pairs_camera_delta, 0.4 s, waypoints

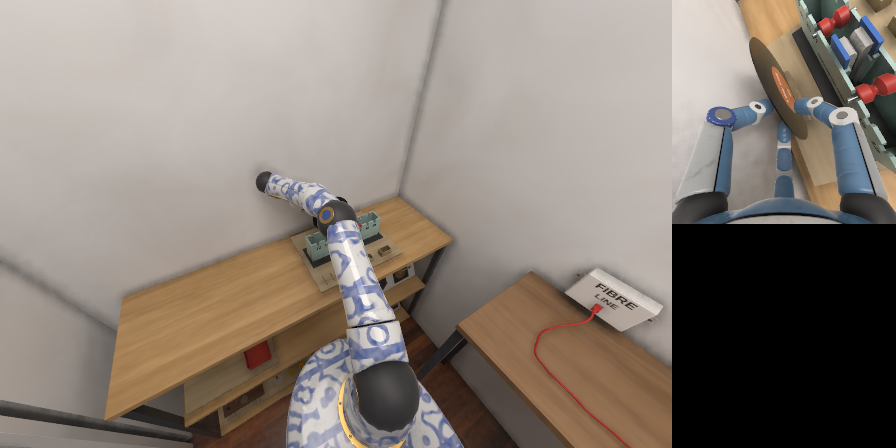R -70 -66 921, 62 27 74, -28 95 -11, 28, tips 0 -22 147, 19 11 147, -19 11 147. Base. Camera 1533, 0 -73 -68

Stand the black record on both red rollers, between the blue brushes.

position x=+0 y=+0 z=+0 grip=-16 thumb thumb_x=+0 thumb_y=+8 thumb_z=+0 index index_x=-8 index_y=-4 index_z=+0 middle middle_x=+9 middle_y=-5 middle_z=-1 | base forward=+0 left=+0 turn_left=+0.0
